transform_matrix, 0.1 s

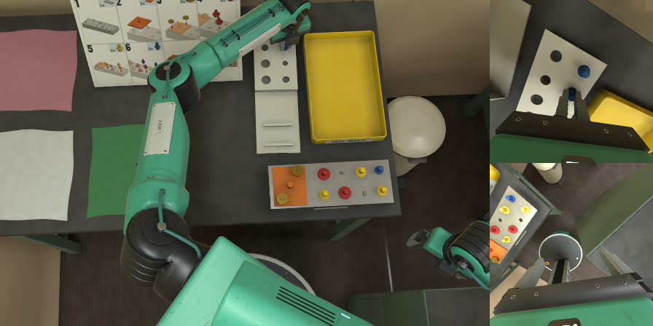R 398 -215 1094, 0 0 -100, 0 -100 0, 110. L 733 376 889, 0 0 -100, 81 -59 0, 12. Base. Camera 88 72 2221, 21 15 -97, 57 -82 0
right matrix: 1.000 0.000 -0.002 0.398 0.000 -1.000 0.000 -0.215 -0.002 0.000 -1.000 1.094; gripper: 0.110
left matrix: 0.592 0.806 0.001 0.733 0.806 -0.592 -0.005 0.376 -0.003 0.004 -1.000 0.889; gripper: 0.012
base: 0.000 0.000 0.000

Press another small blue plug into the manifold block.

right matrix: 1.000 0.000 -0.001 0.398 0.000 -1.000 0.000 -0.215 -0.001 0.000 -1.000 1.094
left matrix: 0.592 0.806 0.002 0.733 0.806 -0.592 -0.005 0.376 -0.003 0.005 -1.000 0.892; gripper: 0.000
